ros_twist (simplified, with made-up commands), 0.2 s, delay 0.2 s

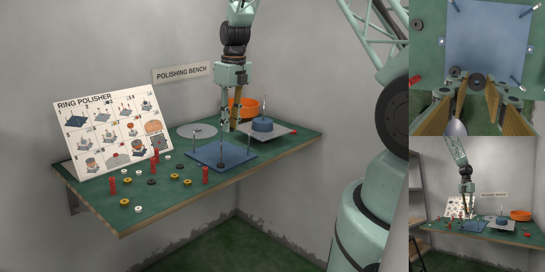R 729 -263 167, 0 1 -100, -5 -100 -1, 30. Base. Camera -85 608 625, 68 -62 -39, -67 -74 1

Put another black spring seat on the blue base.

twist: {linear: {x: -0.026, y: -0.165, z: -0.039}, angular: {x: 0.00, y: 0.00, z: 0.00}}
gripper: {position: 0.018}
cmd_vel: {linear: {x: 0.000, y: 0.000}, angular: {z: 0.00}}
